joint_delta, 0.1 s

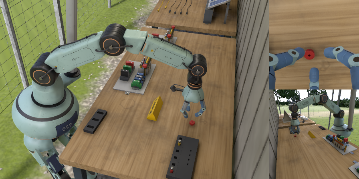R joints -25 45 57 -4 69 -49, 571 271 59, 0 0 -100, 25 97 0, 39, tips 0 -27 147, 24 14 147, -23 14 146. Torso joints 228. Base. Camera 929 -682 935, -46 65 -60, 82 57 0

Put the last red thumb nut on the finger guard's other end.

R511524458499513481500i500500499m499501500 B500500500
